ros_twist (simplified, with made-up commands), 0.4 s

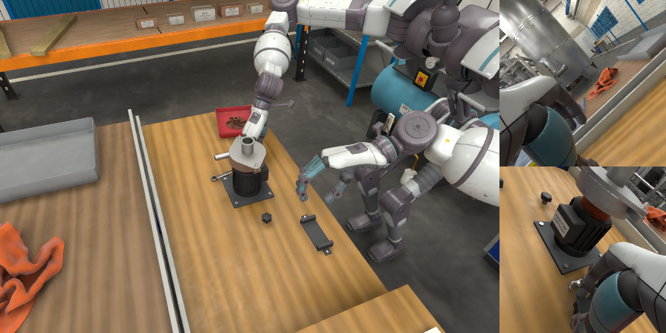R 706 -143 730, 1 -1 -100, 82 58 0, 23, tips 22 36 154, 30 80 155, 6 79 155. L 725 300 957, 45 7 -89, -88 19 -43, 60, tips 22 -18 153, 30 -98 155, 6 -98 154. Base. Camera 1071 723 1528, -27 -68 -68, -93 36 2

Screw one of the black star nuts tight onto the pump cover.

right_twist: {linear: {x: 0.000, y: 0.000, z: 0.003}, angular: {x: 0.00, y: 0.00, z: 0.00}}
right_gripper: {position: 0.005}
right_thumb: {thumb_x: 0.005, thumb_y: 0.049, thumb_z: -0.017}
right_index: {index_x: 0.000, index_y: -0.028, index_z: -0.009}
right_middle: {middle_x: 0.000, middle_y: -0.015, middle_z: -0.007}
left_twist: {linear: {x: 0.000, y: 0.000, z: 0.000}, angular: {x: 0.00, y: 0.00, z: 0.00}}
left_gripper: {position: 0.060}
left_thumb: {thumb_x: 0.000, thumb_y: 0.000, thumb_z: 0.000}
left_index: {index_x: 0.000, index_y: 0.000, index_z: 0.000}
left_middle: {middle_x: 0.000, middle_y: 0.000, middle_z: 0.000}
cmd_vel: {linear: {x: 0.000, y: 0.000}, angular: {z: 0.000}}
